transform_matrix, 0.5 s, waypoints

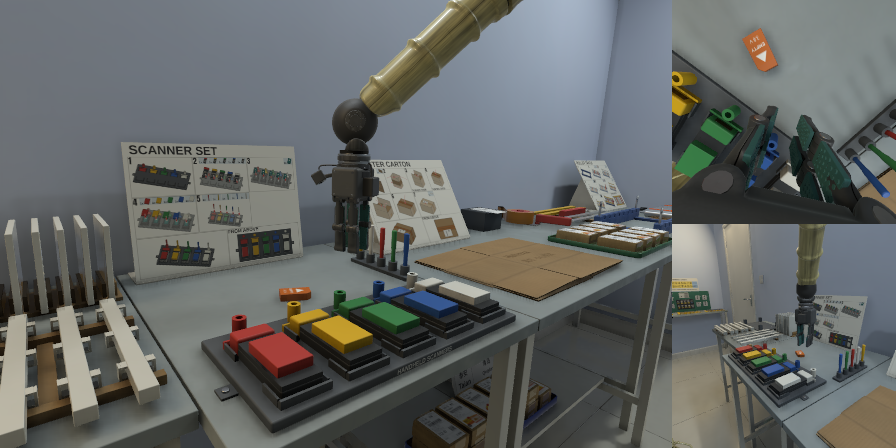R 716 -225 116, -1 0 -100, 28 -96 0, 28. Base. Camera 187 332 297, 71 -68 -19, -69 -72 2
matrix: 0.961 0.276 -0.009 0.716 0.276 -0.961 0.002 -0.225 -0.008 -0.005 -1.000 0.116; gripper: 0.028
base: 0.000 0.000 0.000

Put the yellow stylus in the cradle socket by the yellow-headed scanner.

matrix: 0.837 0.547 -0.003 0.843 0.547 -0.837 -0.001 -0.369 -0.003 0.000 -1.000 0.142; gripper: 0.029
